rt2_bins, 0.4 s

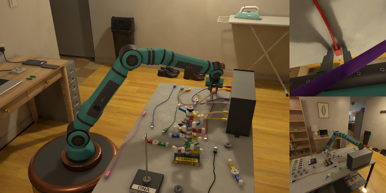R 825 551 15, -1 44 -90, -100 -1 0, 24. Base. Camera 917 -1151 897, -29 82 -49, 95 32 -2

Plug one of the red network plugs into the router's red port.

0 128 128 129 128 128 128 255 128 128 128
